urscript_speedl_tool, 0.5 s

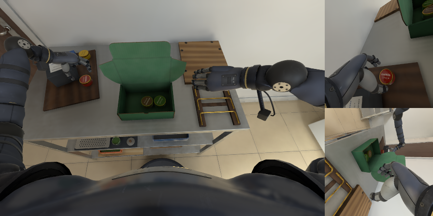R 167 397 313, -9 74 66, -99 0 -14, 68, tips 15 5 124, 21 88 125, 4 88 125, -12 89 122, -28 91 109. L -407 507 459, 1 100 0, -73 0 -68, 72, tips 15 -3 125, 24 -90 126, 6 -90 125, -10 -40 66, -21 -39 59. Base. Head -1 62. Camera 589, 0 89 46, 100 0 0

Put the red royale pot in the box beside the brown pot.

speedl(in_tool([0.000, 0.000, 0.000, 0.00, 0.00, 0.00]), a=5) # right
rq_move(74) # right
set_thumb([0.000, 0.000, 0.000]) # right
set_index([0.000, 0.000, 0.000]) # right
set_middle([0.000, 0.000, 0.000]) # right
set_ring([0.000, 0.000, 0.000]) # right
set_little([0.000, 0.000, 0.000]) # right
speedl(in_tool([-0.001, 0.000, 0.045, 0.00, 0.00, 0.00]), a=5) # left
rq_move(63) # left
set_thumb([0.000, 0.000, 0.000]) # left
set_index([0.000, 0.000, 0.000]) # left
set_middle([0.000, 0.000, 0.000]) # left
set_ring([0.000, 0.000, 0.000]) # left
set_little([0.000, 0.000, 0.000]) # left
set_base([0.000, 0.000, 0.000])
set_head([0.00, 0.00])
